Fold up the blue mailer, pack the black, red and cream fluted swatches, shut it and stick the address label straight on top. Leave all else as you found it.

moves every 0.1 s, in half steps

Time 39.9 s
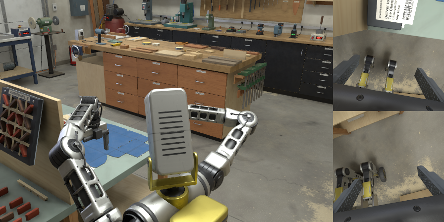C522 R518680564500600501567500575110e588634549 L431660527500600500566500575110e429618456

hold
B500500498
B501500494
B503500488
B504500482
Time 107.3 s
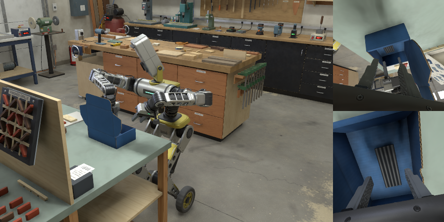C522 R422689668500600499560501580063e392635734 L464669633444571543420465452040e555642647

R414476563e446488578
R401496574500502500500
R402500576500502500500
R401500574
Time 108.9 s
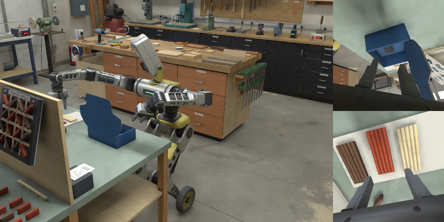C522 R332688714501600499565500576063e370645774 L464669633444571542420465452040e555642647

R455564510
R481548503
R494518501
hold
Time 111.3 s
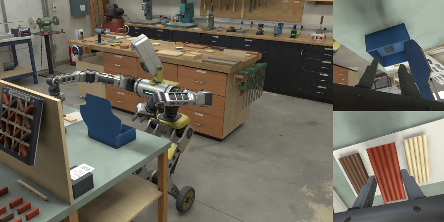C522 R329692715500600499567501575049e370647775 L464669633444571543420465452040e555642647

R573434475500498500500
R602466467500496500500e505474513
R620488462
R626496461502498499500
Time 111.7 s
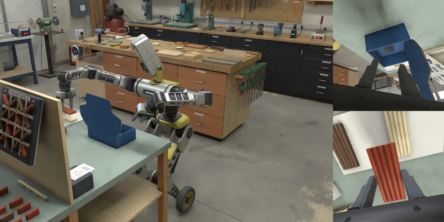C522 R351685708499600499565501576049e371642777 L464669633444571543420465452040e555642647

R626502461
R625500459499496498500
R623500455e511480465
R621500450499496498500
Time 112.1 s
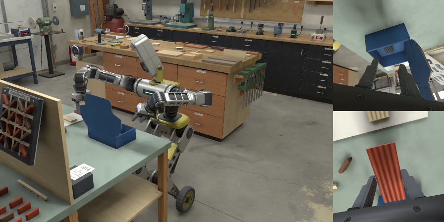C522 R377685699499600499563501577049e372639772 L464669633444571543420465452040e555642647

R616500441
R609500432500498500500
R605500425500498500500
R604500423500496500500e546480408
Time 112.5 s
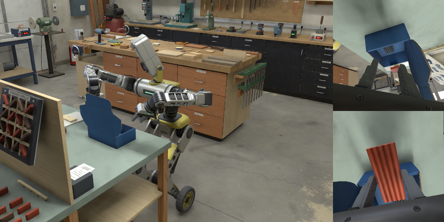C522 R400685685499600500562501579049e378635756 L464669633444571542420465452040e555642647

R604500423499496498500e555482408
R602502424
R595510427499498498500
R584516436500496500500
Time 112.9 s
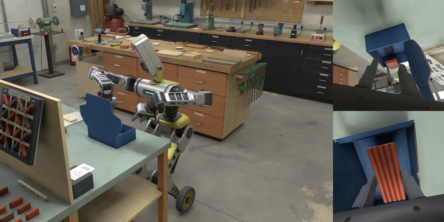C522 R421686669500600500560500580049e391633737 L464669633444571542420465452040e555642647

R550512462
R518506486
hold
hold
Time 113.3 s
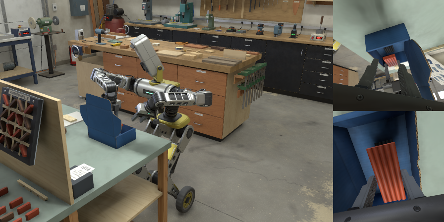C522 R426687665500600500559500580049e396634731 L464669633444571543420465452040e555642647

hold
hold
R498498501
R496498502
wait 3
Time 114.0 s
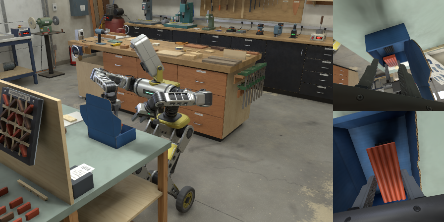C522 R425687666500600500559500580049e395634731 L464669633444571543420465452040e555642647

R500528500
R500558500
R500574500
R500568500
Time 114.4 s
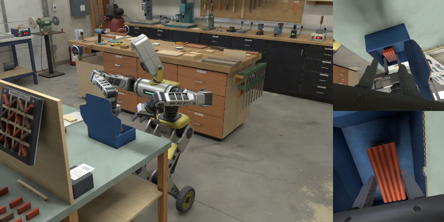C522 R425697666500600500559500580049e394638731 L464669633444571543420465452040e555642647

R500552500
R500536500
R502520499
R500512500500500500511
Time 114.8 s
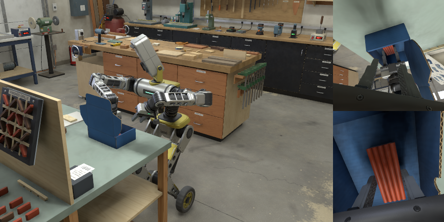C522 R425705666500600500559500580049e393642730 L464669633444571542420465452040e555642647

hold
hold
hold
R500492500 L500498500504498498500
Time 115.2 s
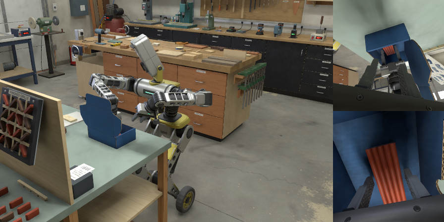C522 R425706666500600500559500580060e393643730 L464669633444571543420465452040e555642647

R500452500e506472508 L495494496518488495500
R496412505500500500503e508454516 L489490492533476494500
R474404520 L486488491541468492500
R448422539500502500500 L486486491545468490500e489496497
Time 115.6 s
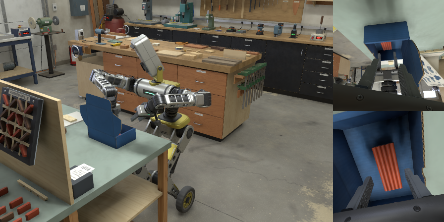C522 R423692667500600500559500580063e393635733 L462667632440564548427479435040e554643647

R422456557 L486486491544470488500
R406484570 L487486493545474487500
R398502576500502500500 L488490495547476487500
R398502576 L489490497547478487500
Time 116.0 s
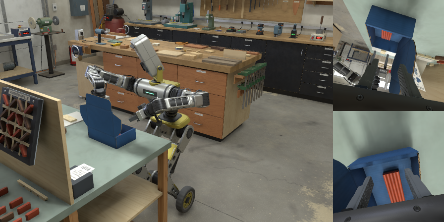C522 R404686681500600499560501580063e381634750 L459664630435553555441511420040e551643646

R398500576 L490490498548480488500
R397500575e467512587 L489490497548482488500
R399502574502502499500 L489492497549482486500
R400500575 L490490498549484486500
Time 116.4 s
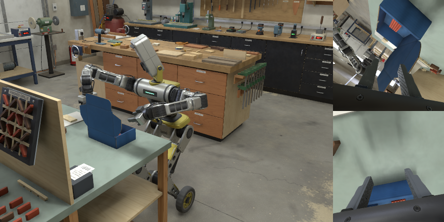C522 R383686697500600499561501579063e373638769 L457662630431538562455545422040e548645644

R398500576501502502500 L490492498550484487500e491504496
R397500575501502502500 L489490497550484487500e494506497
R397500575500502500500 L489490497550486487500e496510497
R400502575500502500500 L489492497550486487500
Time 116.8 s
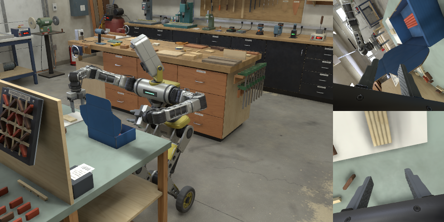C522 R361686713500600499562500578063e371643784 L455660629427522565469574441040e547647644

R402510572 L489492497551486485500
R410522565 L491492496551486485500
R435548548e499518528 L490492494550486487500
R461566529501502502500 L490492494546486489500
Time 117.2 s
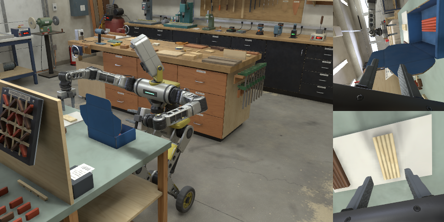C522 R343692727501600499563500578063e370648793 L453658628422505562482594470040e548649643

R483548511 L494496497530492493500
hold
R502500499500500500500
hold
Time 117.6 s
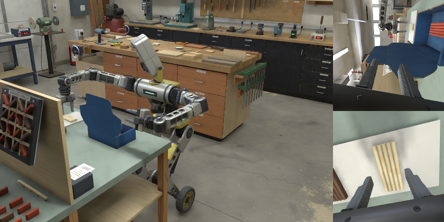C522 R341698729500600500563500577063e370650794 L452658628420500560486597482040e549650643

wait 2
L500498500
R501500497
L500498500
hold
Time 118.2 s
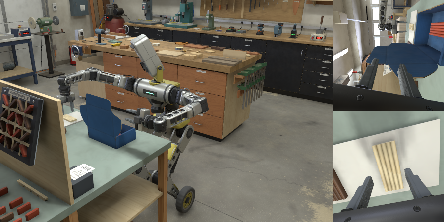C522 R341698728500600500563500577063e370650794 L452657628420500560486597482040e549650643

hold
R501528502500502500497
R503554501
R501554502
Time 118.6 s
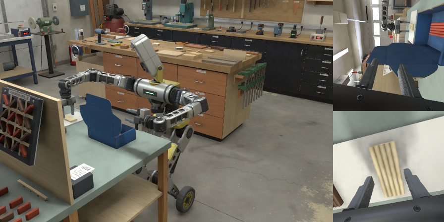C522 R341705728500600500564500577060e370652795 L452657628420500560486597482040e549650643

R501536502500500500482
R500518500
hold
hold
R501506502500500500492 L497500499503500496500
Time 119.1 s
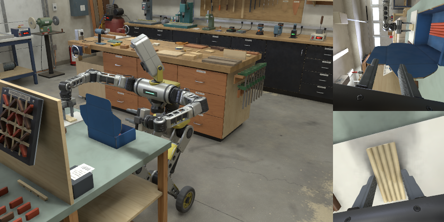C522 R341707728500600499564501577049e370653795 L452657628420500560486597482040e549650643

R501472502 L496494500516500487500
R504432500 L492488502531500477500
R513402491 L492486502539498471500
R527404479 L492486502541498470500e492480502
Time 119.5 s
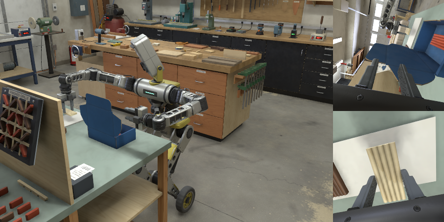C522 R343692727499600499564501577049e370650794 L451655628420500559503600504040e548648644

R553432459e504462469 L490486503541500470500e490478503
R579462440502498499500 L490486503539500471500
R594484430 L492488502539500471500e493494499
R598496428499498498500 L492486502539500471500e496498500
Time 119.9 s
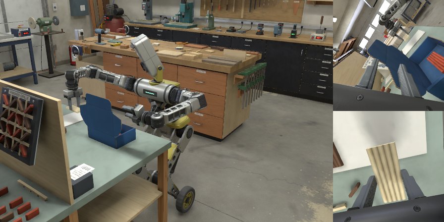C522 R360685715499600500563500577049e371643786 L449652629420500560525591533040e547645644

R598500428499498498500 L490486503541500470500
R600500427 L489488501541500470500
R600500425500498500500e515474429 L488492499541500470500
R599500426e521474424 L487492498540500472500e489500497
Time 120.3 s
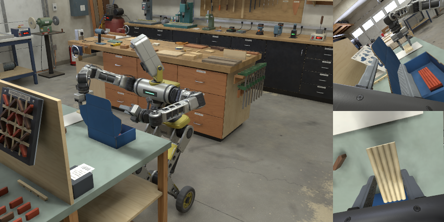C522 R381685699500600500562500578049e372639772 L446650629420500560543570557040e544643644

R597498426500498500500e526476421 L486492496540500472500
R597500426499498498500e531482418 L486494494539500471500
R600500427 L484494495541500470500
R600498427498498501500 L485494497541500470500e485502497
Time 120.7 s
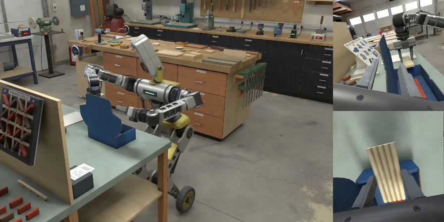C522 R402685683500600500561500579049e379634755 L443648628420500560555540573040e541643644

R599498426498498501500 L486494496539500471500
R597502426500498500500 L486496494539498471500
R589510433499498498500 L484494495541500470500
R578516443 L486494494538500473500
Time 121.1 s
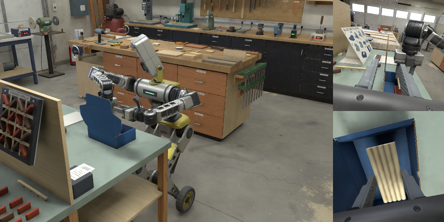C522 R422686669500600500560500580049e391633736 L440647627420500560560505580040e537642643

R548512466 L490496498523500483500
R516506487500498500500
hold
L500500500500500500500
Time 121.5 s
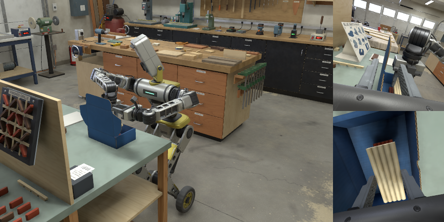C522 R426687666500600500559500580049e395634731 L439647627420500560560497580040e536642643

hold
hold
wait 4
R500522500 L491500505
R500544500500502500500 L482500509500502500492
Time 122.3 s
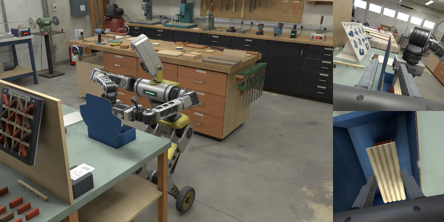C522 R426689666500600500559500580049e395635731 L439647627420500560560497580040e535642643

R502556499 L471502518
R502554499e495516496 L467500524500500500494
R502546499 L467500527500500500500
R500534500 L469498523500500500495
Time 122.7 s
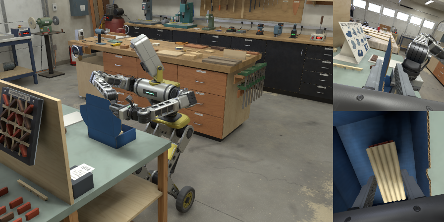C522 R426700665500600500560500580049e394639730 L432647631420500560560497580026e532641643

R500520500 L479500516
R500512500500500500511 L491500509500500500480
hold
L498502501
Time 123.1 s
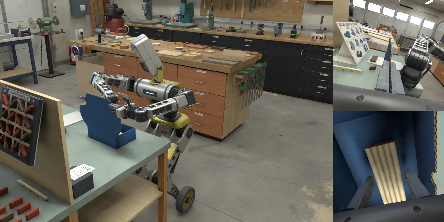C522 R426703665500600500560500580060e394640730 L430647634420500560560497580002e531641643

hold
R500490500
R496450502
R489410508496500497496
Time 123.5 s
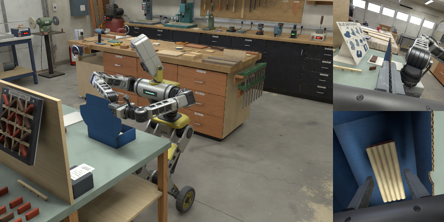C522 R426699666500600500560500580060e394639730 L430647633420500560560497580002e531641643

R463406528490500489500
R434430551486500482494
R410456565483500475500
R404470571482500474494 L498502501495500503500
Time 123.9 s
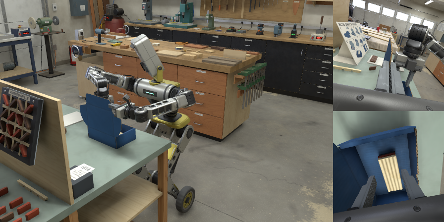C522 R413683675511599490560501580050e382636748 L430647634420500561561497580002e531641643

R400476573482500474500e436532628 L505506509469500523500
R402474567481500472495e453536617 L512510519440500545500
R405462543479500468500e470534586 L517518523419500561500
R412450513478500466500 L516524521407500569500
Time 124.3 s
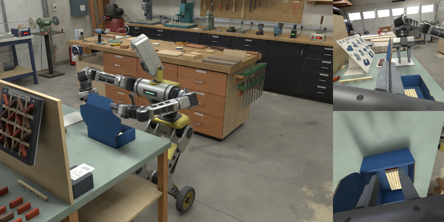C522 R393677688532592475560501580039e371643771 L432648637421500561555541572002e536644643

R426438476478500466500 L514532518403500574500
R442434449481500469495 L511536512403500574500
R453434437482500471500 L508538507404500571500e518538495
R459438438483502473500 L504540503407500569500e512536496
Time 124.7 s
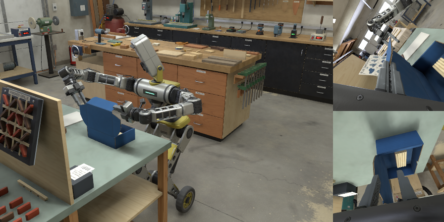C522 R379663680552577463560498580034e372645765 L434653641421499561516596522002e541652642

R472460460488502481500 L501540497407498569500e507536496
R489484483 L497536495415498563500
R496500497 L500512496472500519500
L502486499536500470500
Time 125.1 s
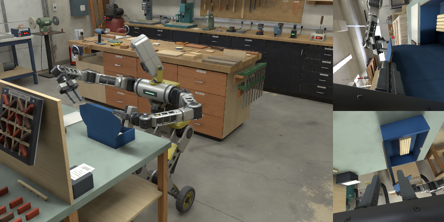C522 R376658675558570459560497580034e374644758 L434658641421499561480595475002e542658641

L502470499575500440500
L499468498580498438528e498460505
L498480496556498460500e497472504
hold
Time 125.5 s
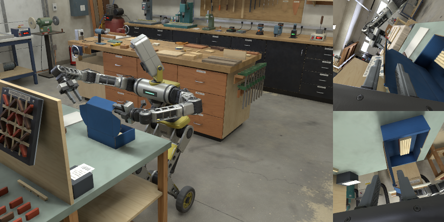C522 R376658675558570459560497580034e374644758 L434653640420500560518596523030e541651642

L502498499504500498500
L504498498500500500504
L527498479504500498500
L554500456502500499500
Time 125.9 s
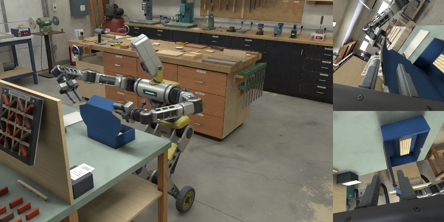C522 R376658675558570459560497580034e374644759 L436653639420500560519595526034e542651642

L561510452475500517500
L551520460444500540500
L540526465427502554500
L537524467423504556500e504522498
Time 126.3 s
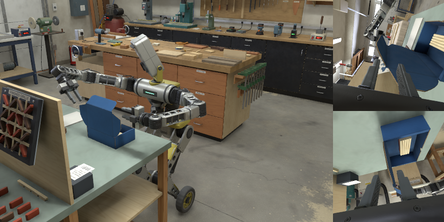C522 R376658675558570459561497580034e374644759 L448656630420501560496600493034e547656642

L528520472419512547500e485504497
L517514477415520536500e463488494
L503506485413526523500
L497502486411530515500
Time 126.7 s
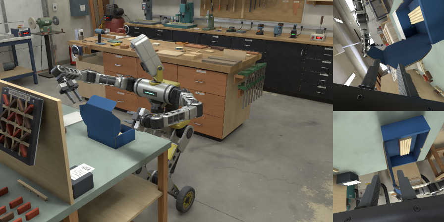C522 R376658675558571459561497580034e374644759 L452659624427518566465574442034e541654641

L491498487409532507500
L488498486411530502500
L485494485411530499500
L486494482413530498500
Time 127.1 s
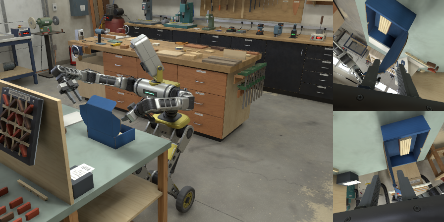C522 R376658675558571459561497580034e374644758 L450659621440557556447524419034e530644643

L491496487443520498500
L497498495478508500500
hold
hold
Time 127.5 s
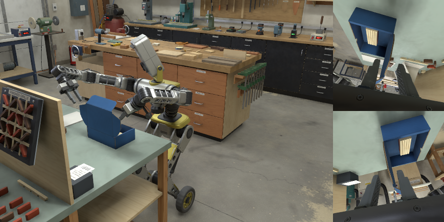C522 R376658675558571459560497580034e374644758 L449658620445571545439503421034e528640644

R519526488498500501496 L473526517498500501496e502502499
R538552473496502502488 L448554534496502502488e501510497
R545566465 L442566540
R543558466498500501478 L453558536499500503478
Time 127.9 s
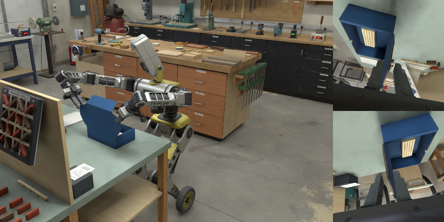C522 R382667670557570457561499579022e372648760 L440667625445571544439501421022e527641643

R529534478 L473536521
R517518489 L487520514
R516518487502498499500
R516518487502504499500 L486520512503498496500
